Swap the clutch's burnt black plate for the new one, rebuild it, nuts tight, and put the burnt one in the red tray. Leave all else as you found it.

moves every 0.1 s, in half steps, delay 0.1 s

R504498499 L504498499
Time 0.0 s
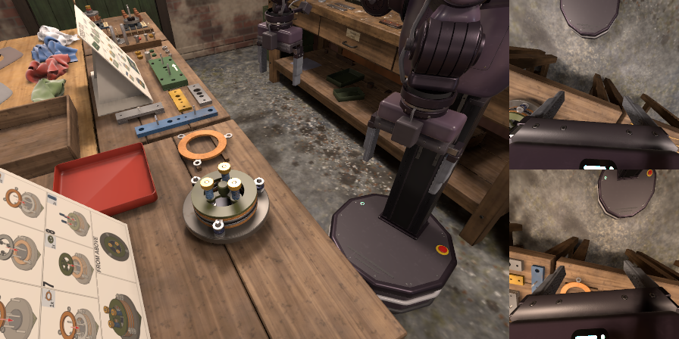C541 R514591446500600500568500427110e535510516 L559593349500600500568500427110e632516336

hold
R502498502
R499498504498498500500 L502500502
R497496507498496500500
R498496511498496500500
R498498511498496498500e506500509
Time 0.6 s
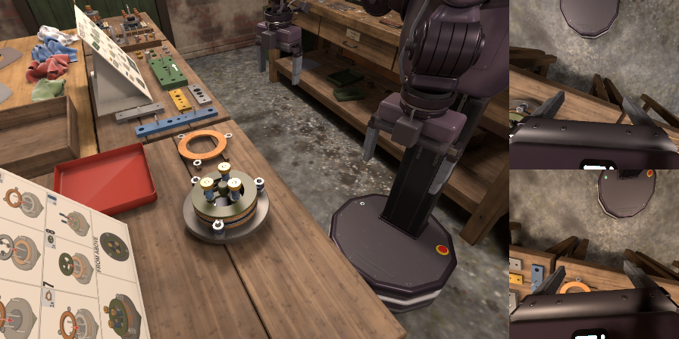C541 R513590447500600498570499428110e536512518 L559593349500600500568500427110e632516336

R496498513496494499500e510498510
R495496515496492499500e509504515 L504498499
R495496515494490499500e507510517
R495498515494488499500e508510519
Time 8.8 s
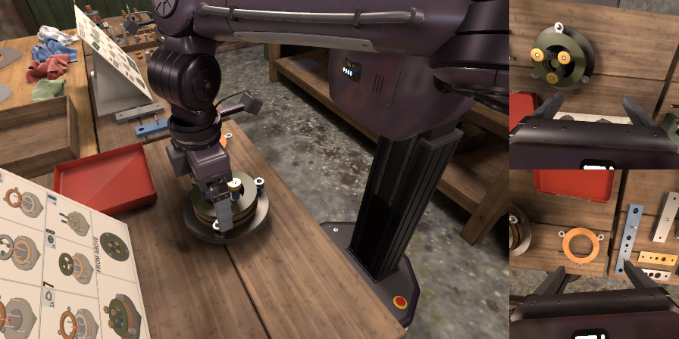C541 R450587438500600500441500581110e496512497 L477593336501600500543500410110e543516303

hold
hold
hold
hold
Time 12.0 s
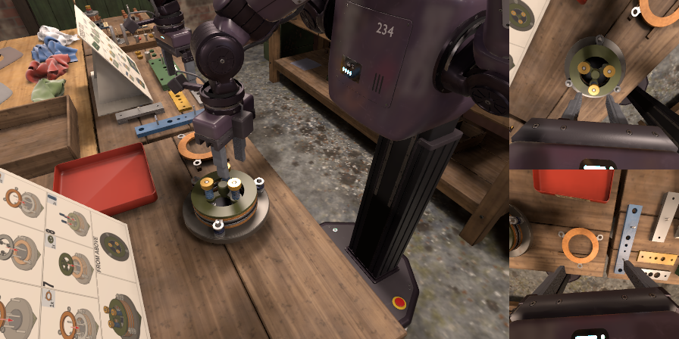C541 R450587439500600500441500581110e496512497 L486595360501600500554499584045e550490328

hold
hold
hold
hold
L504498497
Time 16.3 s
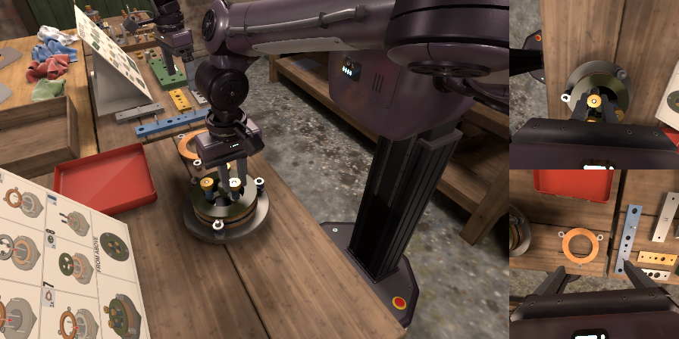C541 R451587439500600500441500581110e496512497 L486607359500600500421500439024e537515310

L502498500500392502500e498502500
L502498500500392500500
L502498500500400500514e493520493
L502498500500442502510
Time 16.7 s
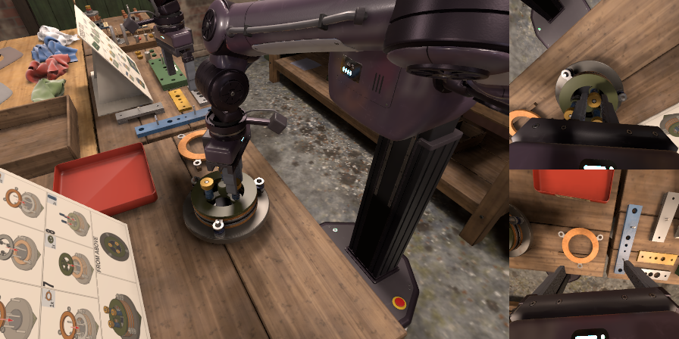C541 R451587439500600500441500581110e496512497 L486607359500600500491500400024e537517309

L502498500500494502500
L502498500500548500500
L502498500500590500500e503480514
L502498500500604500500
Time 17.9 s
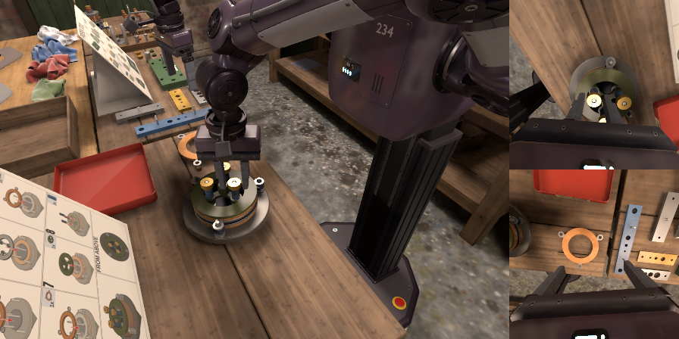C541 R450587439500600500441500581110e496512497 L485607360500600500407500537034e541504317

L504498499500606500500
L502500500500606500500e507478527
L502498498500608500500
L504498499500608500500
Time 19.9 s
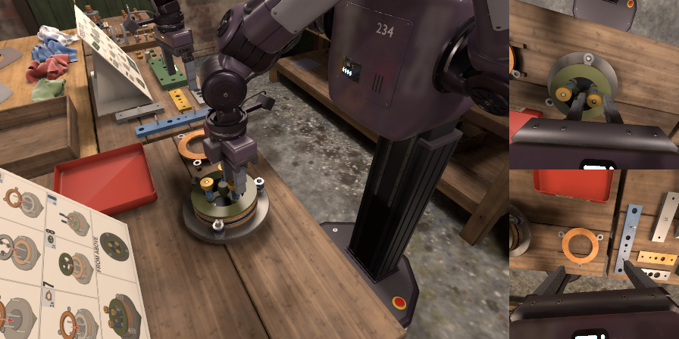C541 R451587439500600500441500581110e496512497 L486607359500600500554500416034e545492332

L502500500500410500500
L502500500500394500500
L502500500500392502500
L502500500500394502500
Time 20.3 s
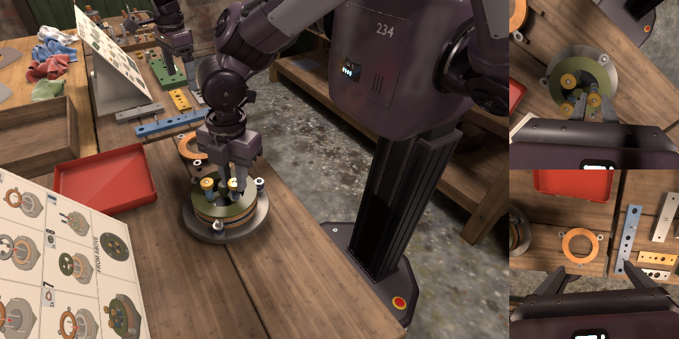C541 R451587439500600500441500581110e496512497 L486607359500600500595500468026e543497325

L502500500502394500500
L502500500502392500500e487524478
L502500500500394502500
L502500500500394500500
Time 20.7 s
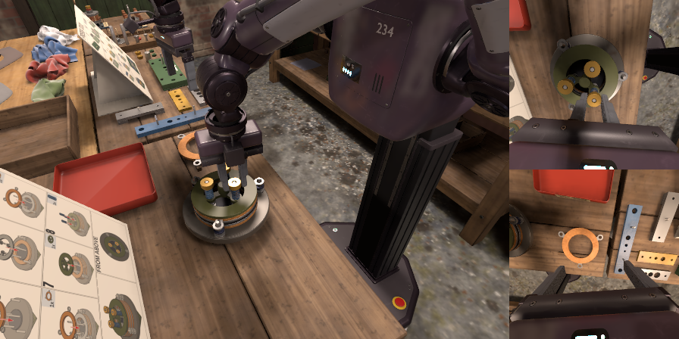C541 R451587439500600500441500581110e496512497 L486606359500600500583500556025e542502319

L502500500500392500500
L502500500500394500500
L502500500500394500500e491524485
L502500500500392500500
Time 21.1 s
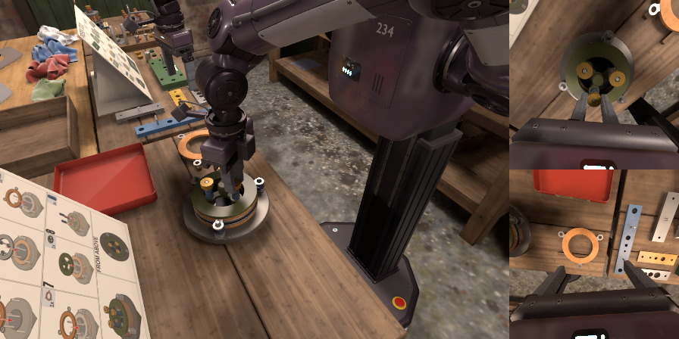C541 R450587439500600500441500581110e496512497 L486606360500600500525500597024e540507315

L502500500500394500500
L502500500500394500500
L502500500500392500500e490522490
L502498500500392500500
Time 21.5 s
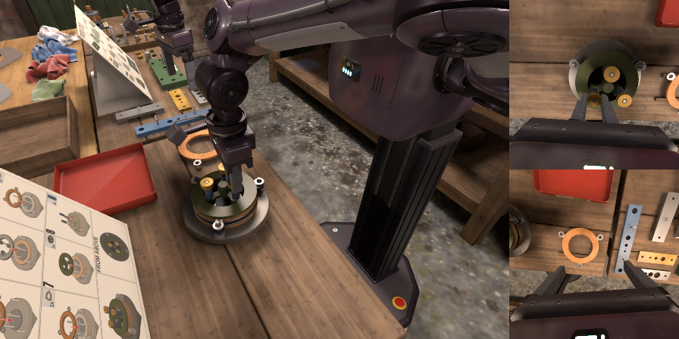C541 R451587439500600500441500581110e496512497 L486606359500600500445500584024e538513311

L502498500500394500500e496508499
L502498500500394500500e498502502
L502498500500394500500e498500502
L502498500500392500500e496502503
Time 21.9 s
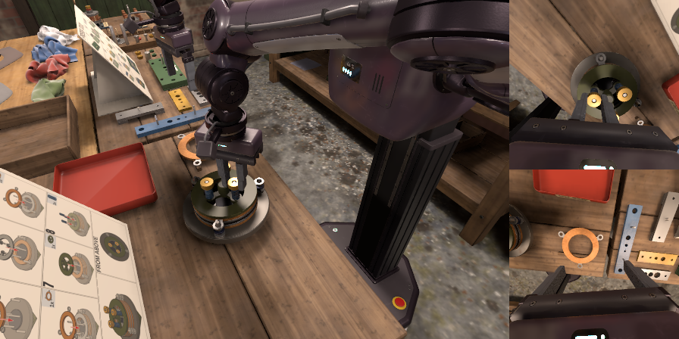C541 R451587439500600500441500581110e496512497 L486606359500600500401500516024e538514310

L502498500500392500500e497498505
L502498500500394500500e497500505
L502498500500394500500e497498507
L502498500500394500500e498500502
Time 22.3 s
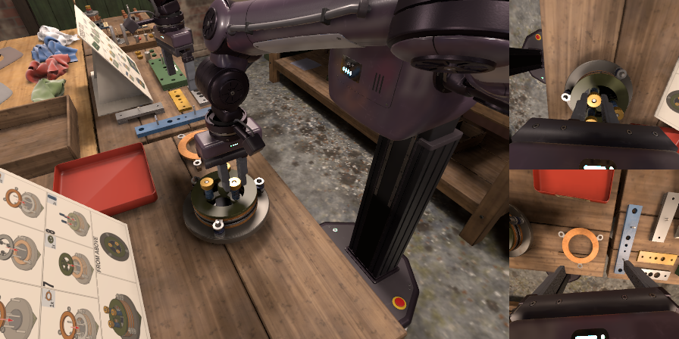C541 R451587439500600500441500581110e496512497 L486606359500600500428500431024e538514311

L502498500500394500500e496506501
L502498500500392500500e496502503
L502498500500400500500
L502498500500438500500e496508499
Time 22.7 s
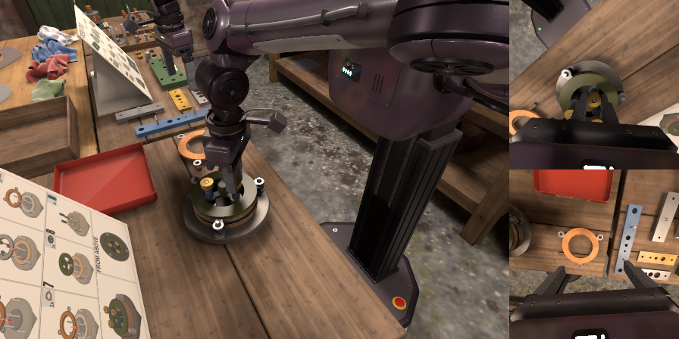C541 R451587439500600500441500581110e496512497 L486606360500600500500500400024e537515310

hold
hold
hold
L502498500500504500515
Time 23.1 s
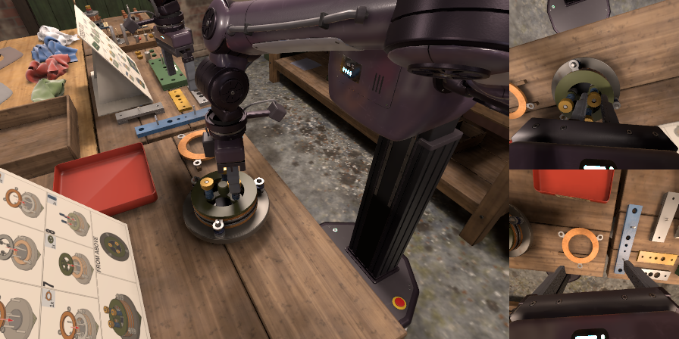C541 R451587439500600500441500581110e496512497 L486606360500600500509500400024e537515310

L502498500500514500510
L502500500500552500500
L502498500500590500500e504480511
L504498499500604500500
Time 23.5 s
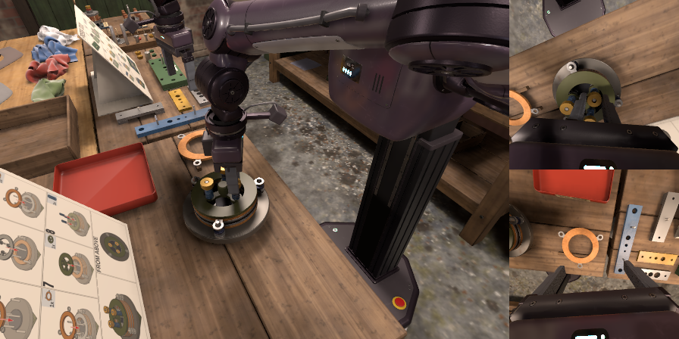C541 R450587439500600500441500581110e496512497 L485606360500600500481500402038e538513311

L504498499500606500500e505476517
L504500499500608500500
L504500499500608500500e506476519
L504500497500606500500
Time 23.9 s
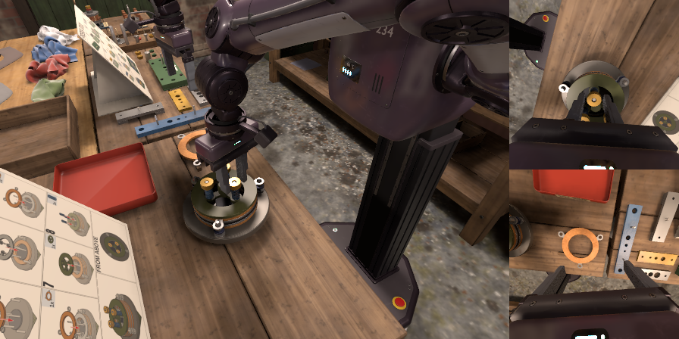C541 R451587439500600500441500581110e496512497 L485606360500600500415500448034e540507315

L504498497500606500500
L504498499500606500500e507474523
L504498499500606500500
L502498500500608502500
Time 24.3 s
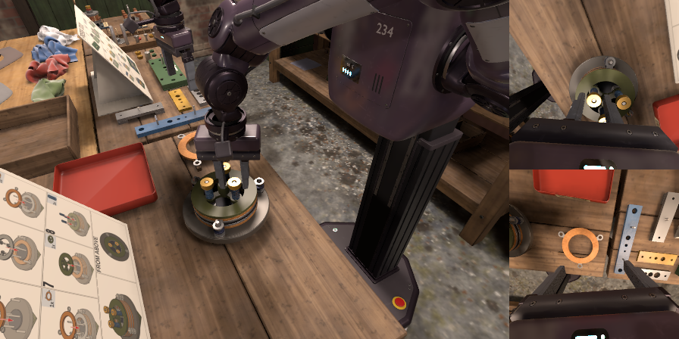C541 R450587439500600500441500581110e496512497 L486606360500600500407500537034e541502320

L502498500500608502500e507476527
L504498499500606500500
L504498499500606500500
L502500500500606500500e501490516
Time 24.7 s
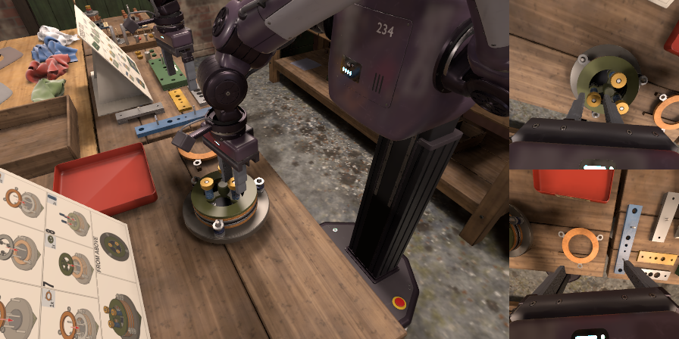C541 R451587439500600500441500581110e496512497 L486606360500600500455500589034e544496325

L502500498500606500500e499500504
L502500498500606500500e498500502
L504498497500606500500e498502500
L504498499500608500500
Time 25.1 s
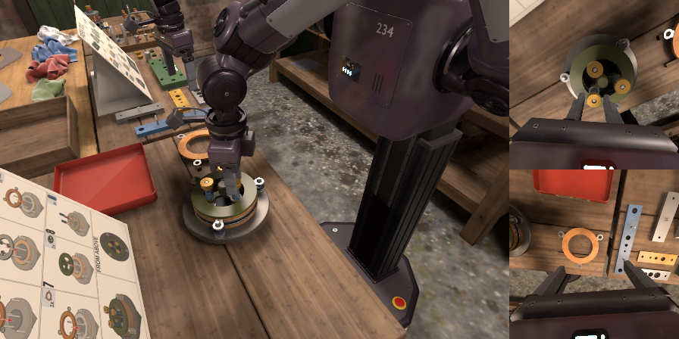C541 R450587439500600500441500581110e496512497 L485606359500600500535500594034e544496326

L504500501500608500500e497500505
L502498502500606500500e495508493
L502498500502606500500
L502500498500606500500e498500502
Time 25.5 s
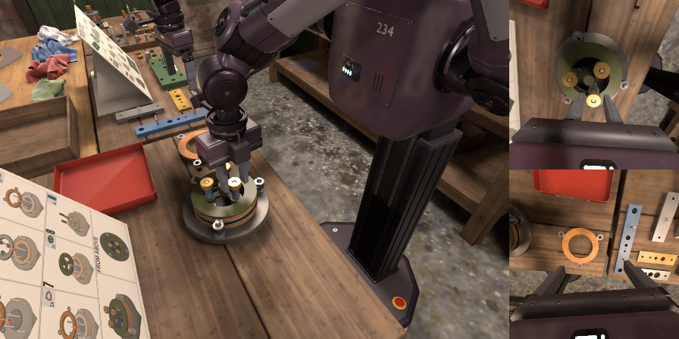C541 R451587439500600500441500581110e496512497 L485606360500600500596500528034e544495327

L504498499500608500500e495506495
L504498499500608500500
L502498500500606500500
L502498500500606500500
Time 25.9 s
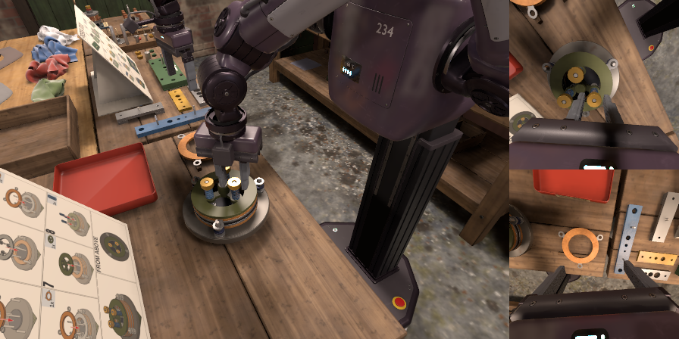C541 R450587439500600500441500581110e496512497 L486606360500600500585500448034e545494329

L504500499500598500466
L504500497500556500500
L502498498500506500500
L502498500500452500500
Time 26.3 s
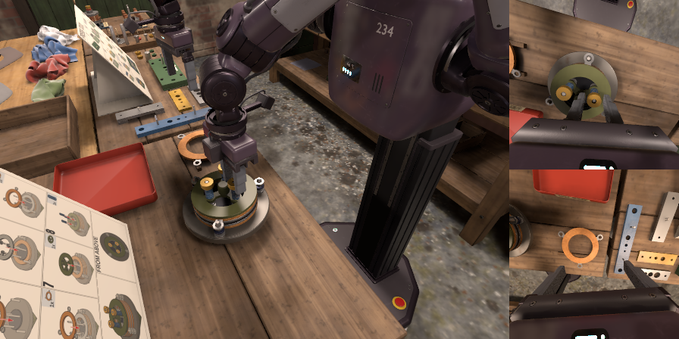C541 R451587439500600500441500581110e496512497 L486606360500600500554500416034e546492332

L502498500500412500500
L502498500500396502500
L502498500500392502500
L502498500500392500500
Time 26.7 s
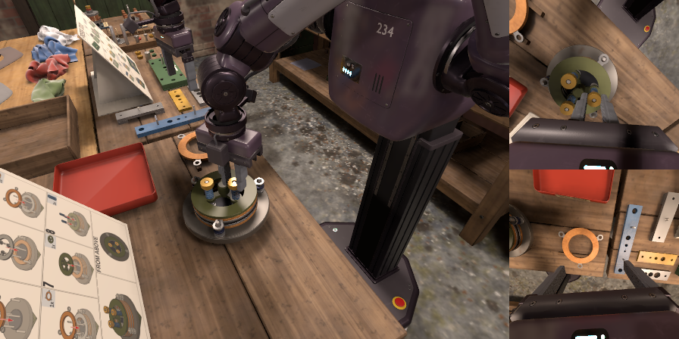C541 R450587439500600500441500581110e496512497 L486606360500600500594500467024e544496326

L502498500500392500500
L502498500500394502500
L502498500500394502500
L502498500500394502500e490524480
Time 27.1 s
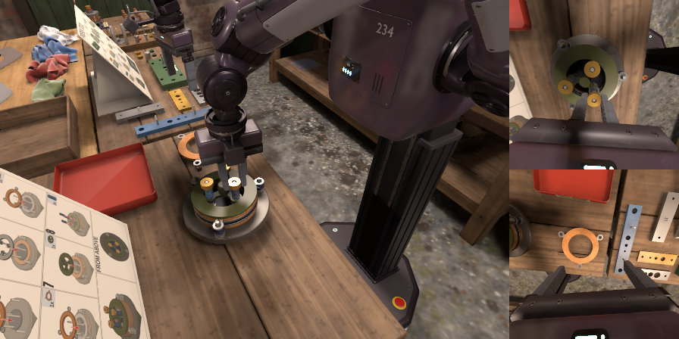C541 R450587439500600500441500581110e496512497 L486606360500600500588500547024e541502319

L502498500500394502500
L502498500500392500500
L502498500500392500500e489524484
L502498500500394502500
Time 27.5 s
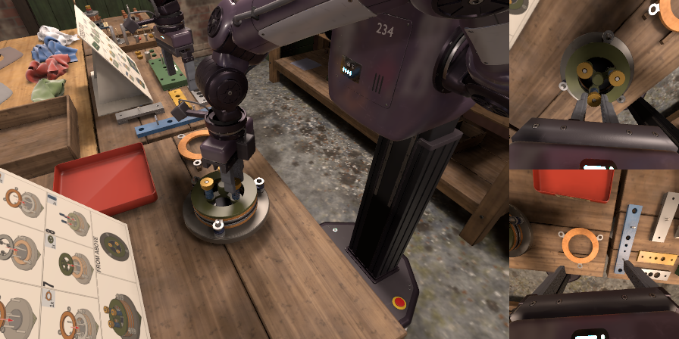C541 R451587439500600500441500581110e496512497 L486606360500600500524500597024e540507315

L502498500500394500500
L502498500500394500500
L502498500500392500500e492522491
L502498500500392500500
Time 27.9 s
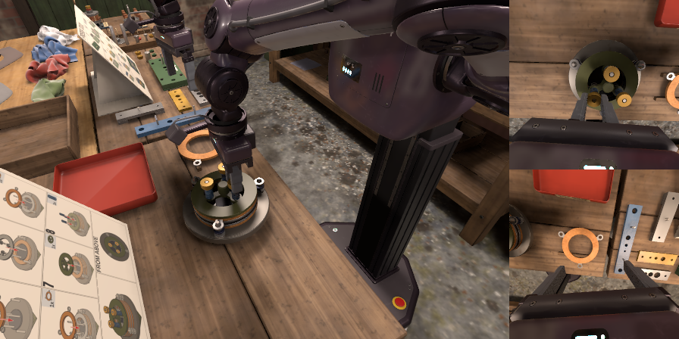C541 R451587439500600500441500581110e496512497 L486606360500600500445500584024e538513311

L502498500500394500500e496506501
L502498500500394500500
L502498500500394500500e496502503
L502498500500392500500e499498504
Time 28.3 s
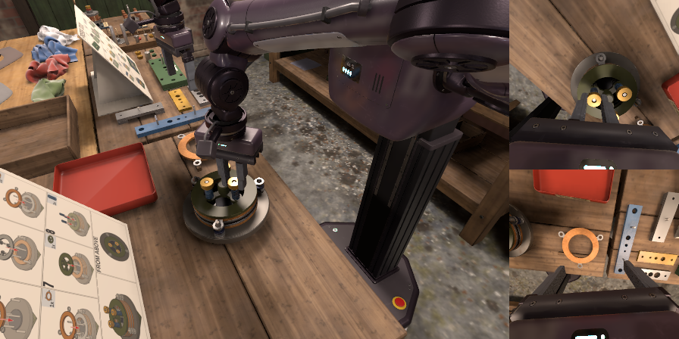C541 R451587439500600500441500581110e496512497 L486606359500600500401500517024e538514310

L502498500500392500500e499496506
L502498500500394500500e499498504
L502498500500394500500e496504501
L502498500500394500500e496502503
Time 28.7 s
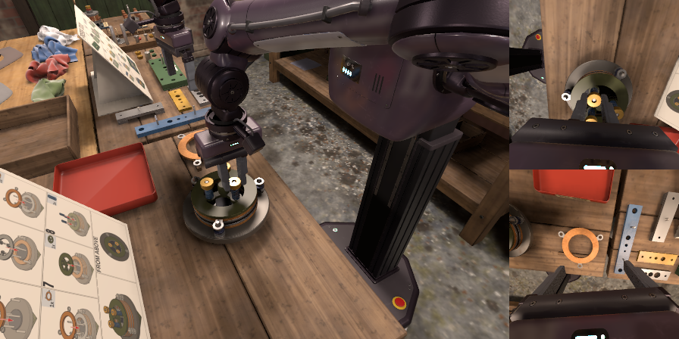C541 R451587439500600500441500581110e496512497 L486606360500600500428500431024e538514310

L502498500500392500500e496506501
L502498500500392500500e496500503
L502498500500402500500e496500503
L502498500500440500500
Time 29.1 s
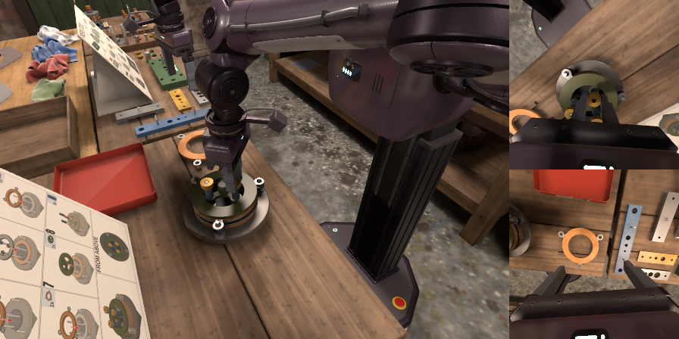C541 R451587439500600500441500581110e496512497 L486606360500600500491500400024e538514310

L502498500500480500500
hold
L502498500500500500500
hold
L502498500500502500515
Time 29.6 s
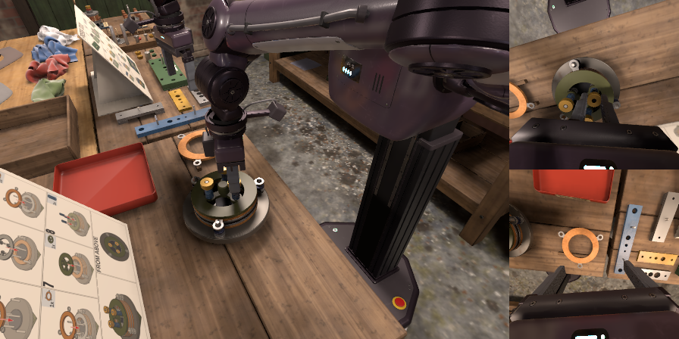C541 R451587439500600500441500581110e496512497 L486606360500600500509500400024e537515310

L502498500500506500510
L502498500500516500500
L504500499500550500500
L504500499500588500500e505478513
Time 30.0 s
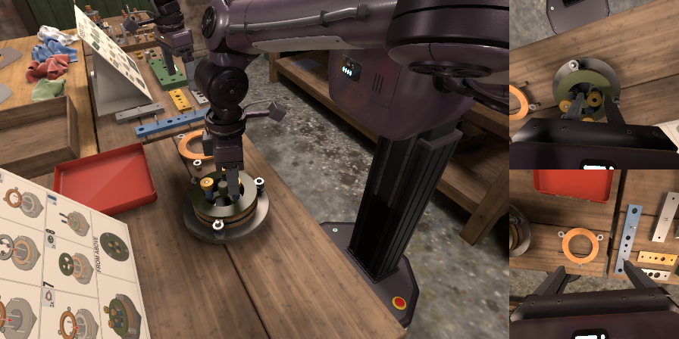C541 R450587439500600500441500581110e496512497 L485606360500600500498500400039e538514310

L504498499500604500500
L504498499500606500500
L504500499500608500500e506476519
L504500497500608500500
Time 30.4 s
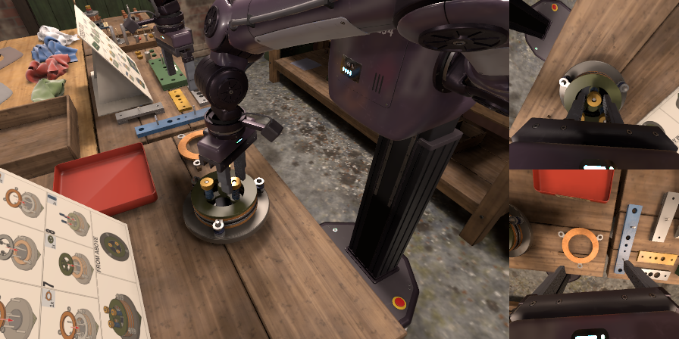C541 R451587439500600500441500581110e496512497 L485606360500600500421500439034e539508314

L504498497500606500500
L502498500500606502500e506474521
L502498500500606502500
L504498499500606500500
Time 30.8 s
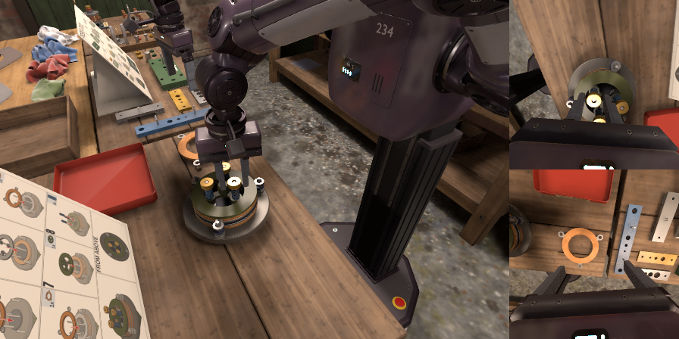C541 R450587439500600500441500581110e496512497 L485606360500600500401500517034e541502318

L504500499500606500500e505478527
L504498499500608500500
L504498499500608502500
L502498498500606502500e508480529
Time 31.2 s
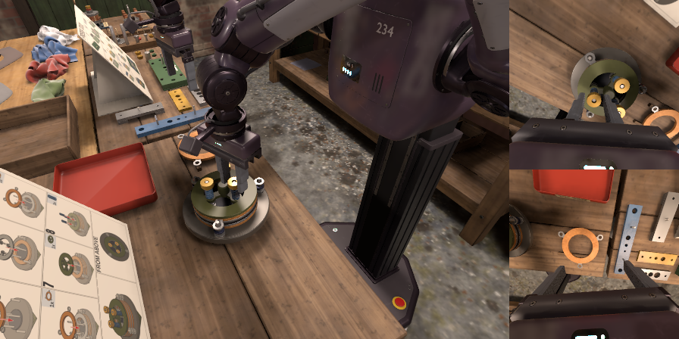C541 R450587439500600500441500581110e496512497 L486606360500600500446500584034e543497324

L502498498500606500500e502488520
L504498499500606500500e496502503
L504500499500606500500e496502503
L502500500500606500500e496502503
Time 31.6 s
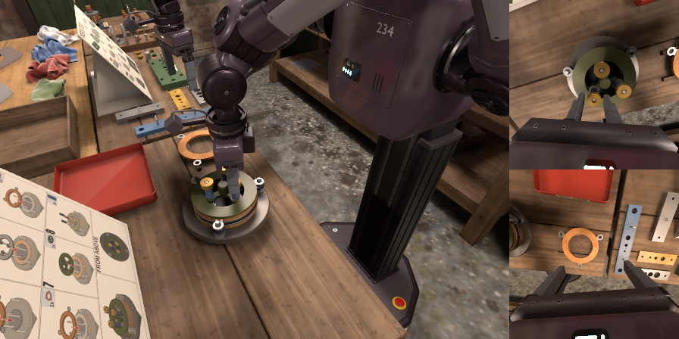C541 R450587439500600500441500581110e496512497 L486606359500600500525500597034e544495326

L502498500500606500500e496504499
L504498499500608500500e496502503
L504498499500608500500e496502503
L502498500500606500500e496504499
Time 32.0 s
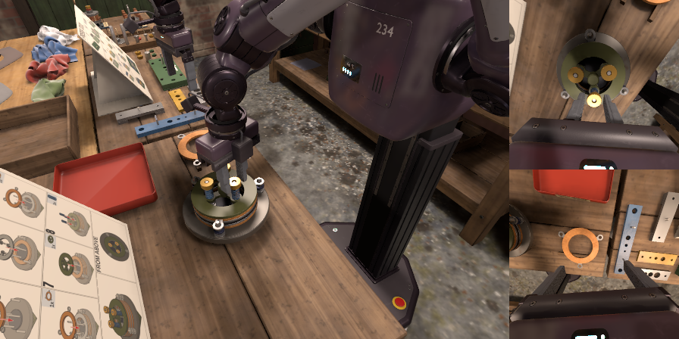C541 R451587439500600500441500581110e496512497 L486606360500600500589500547034e544495326

L502500500500606500500e496502503
L504500497500608500500e496502503
L504498499500606500500e499500504
L502498500500606500500e497500505
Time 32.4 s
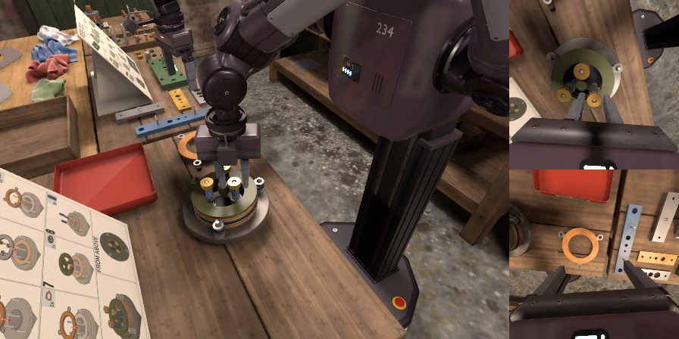C541 R450587439500600500441500581110e496512497 L486606359500600500597500476034e544495326

L502498500500608500500
L502500500500600500466
L504500499500556500500
L504498499500504500500
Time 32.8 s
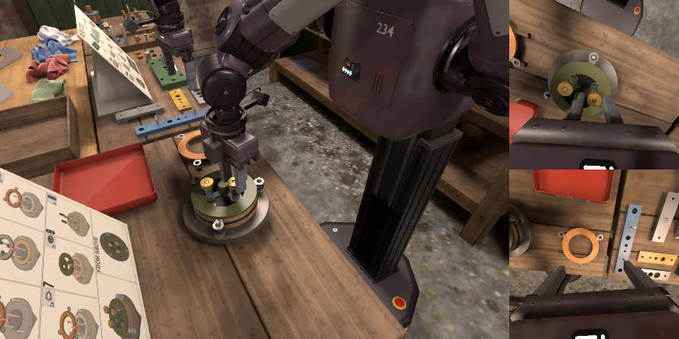C541 R451587439500600500441500581110e496512497 L486606360500600500554500416028e545493330

L502498500500452500500
L502498500500412500500
L502498500502396500500
L502498500500392500500
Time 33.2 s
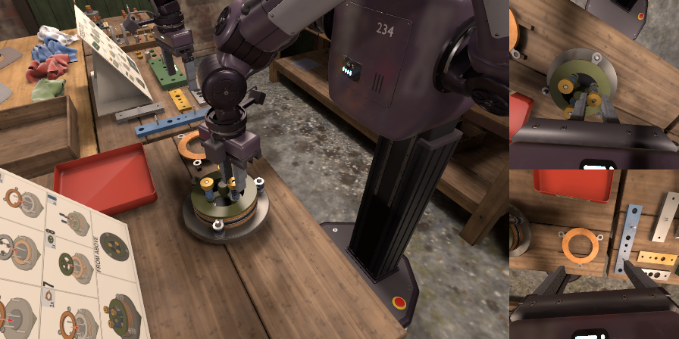C541 R451587439500600500441500581110e496512497 L486606360500600500586500448026e544496325

L502498500500392500500
L502498500500394502500
L502498500500394502500e490522480
L502498500500394500500
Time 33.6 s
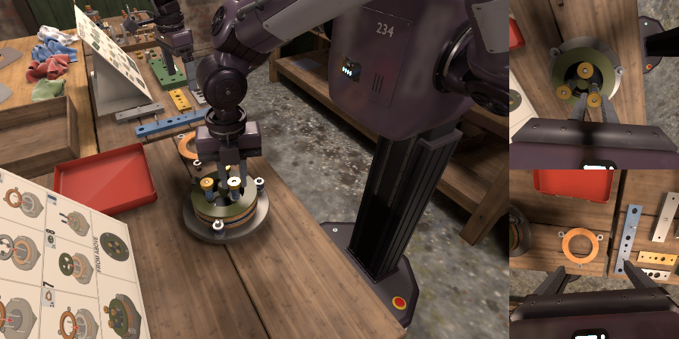C541 R450587439500600500441500581110e496512497 L486606360500600500592500538026e541502319

L502498500500394500500
L502498500500392502500
L502498500500392502500
L502498500500394500500e491524487
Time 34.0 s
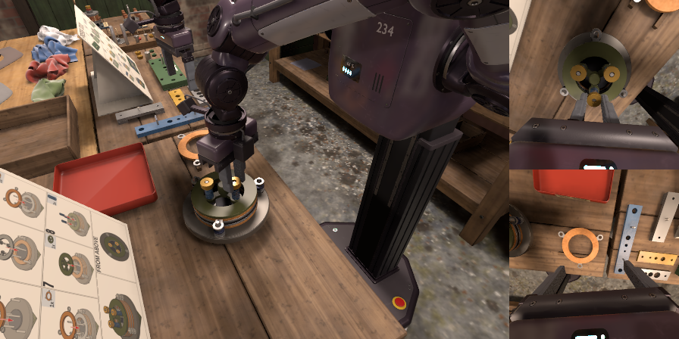C541 R450587439500600500441500581110e496512497 L486606360500600500544500590026e539508314

L502498500500394500500
L502498500500392502500
L502498500500392500500
L502498500500394500500e493514495
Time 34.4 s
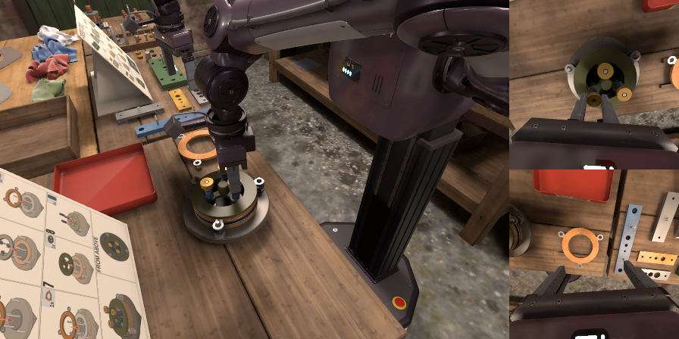C541 R451587439500600500441500581110e496512497 L486606360500600500463500593026e538514311

L502498500500394500500e499498504
L502498500500392500500
L502498500500392500500e496500503
L502498500500394500500
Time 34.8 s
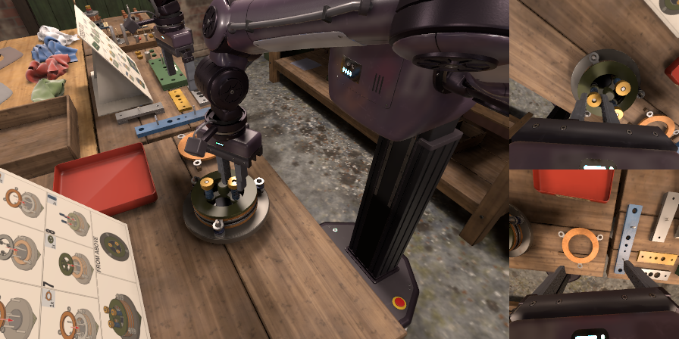C541 R451587439500600500441500581110e496512497 L486606359500600500407500536026e538514310

L502498500500394500500e499496506
L502498500500394500500
L502498500500394500500e497500505
L502498500500392500500e497496505
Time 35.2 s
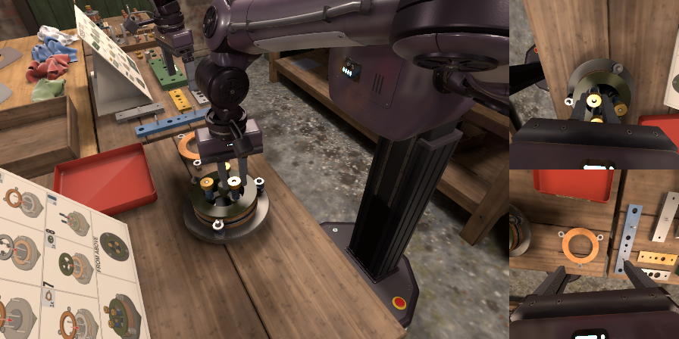C541 R451587439500600500441500581110e496512497 L486606359500600500410500456026e538514310

L502498500500394500500e499496504
L502498500500394500500e498500502
L502498500500394500500
L502498500500400500500e493518493
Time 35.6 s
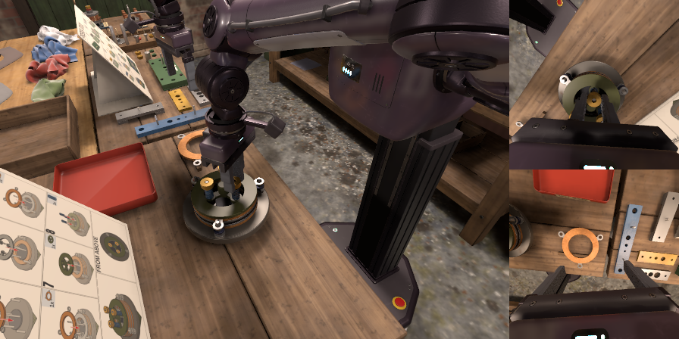C541 R451587439500600500441500581110e496512497 L486606359500600500471500404026e537515310

L502498500500438500500
hold
hold
L502498500500500500500
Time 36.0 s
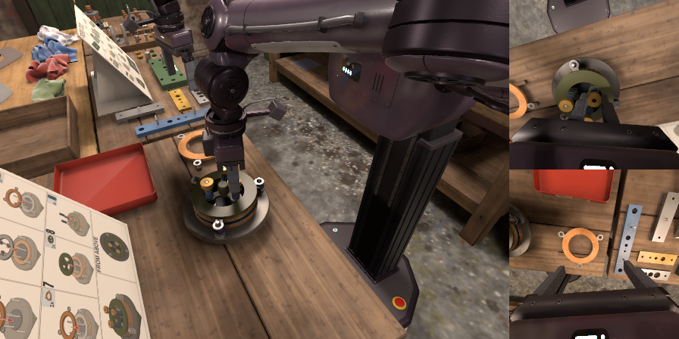C541 R451587439500600500441500581110e496512497 L486606360500600500509500400026e537516310

L502498500500500500514
L502498500500504500508
L502498500500516500500
L502498500500552500500
L504498499500590500500e506480511
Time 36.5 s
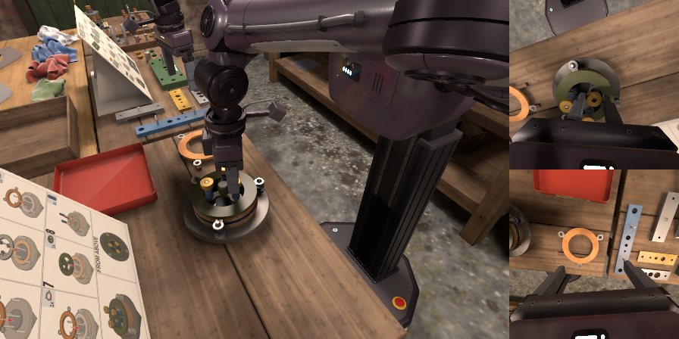C541 R450587439500600500441500581110e496512497 L485606360500600500490500400034e537515310

L504498499500604500500
L504498499500606500500
L504500499500608500500e505476515
L504500499500608500500
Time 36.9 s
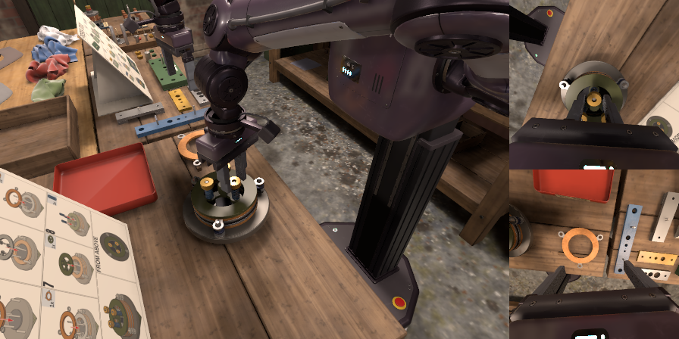C541 R451587439500600500441500581110e496512497 L486606360500600500415500448034e539510313

L504498499500606500500e508474519
L502498500500606500500
L502498498500608502500
L504498497502608500500e508474521
